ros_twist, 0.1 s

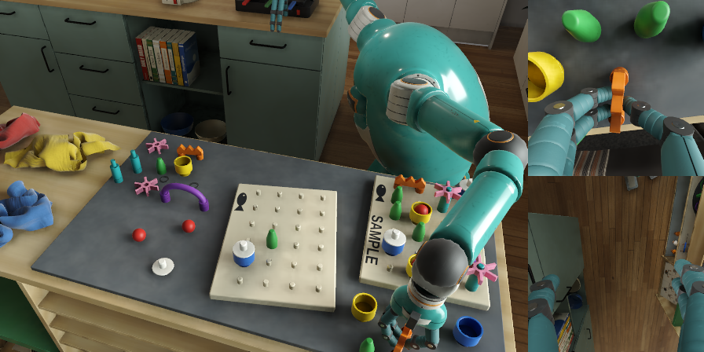R 364 -377 1057, 0 1 -100, 32 95 1, 126, tips 0 -75 146, 12 74 147, -12 74 147. L 233 764 892, 6 -4 -100, -81 58 -7, 6, tips 0 13 145, 12 -10 146, -12 -10 146. Base. Camera 501 1179 1661, -3 -76 -65, -100 6 -2

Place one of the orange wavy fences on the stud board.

right_twist: {linear: {x: 0.000, y: 0.000, z: 0.000}, angular: {x: 0.00, y: 0.00, z: 0.00}}
right_gripper: {position: 0.126}
right_thumb: {thumb_x: 0.000, thumb_y: 0.000, thumb_z: 0.000}
right_index: {index_x: 0.000, index_y: 0.000, index_z: 0.000}
right_middle: {middle_x: 0.000, middle_y: 0.000, middle_z: 0.000}
left_twist: {linear: {x: 0.002, y: 0.000, z: 0.076}, angular: {x: 0.00, y: 0.00, z: 0.00}}
left_gripper: {position: 0.000}
left_thumb: {thumb_x: 0.000, thumb_y: 0.000, thumb_z: 0.000}
left_index: {index_x: 0.000, index_y: 0.000, index_z: 0.000}
left_middle: {middle_x: 0.000, middle_y: 0.012, middle_z: -0.003}
cmd_vel: {linear: {x: 0.000, y: 0.000}, angular: {z: 0.00}}
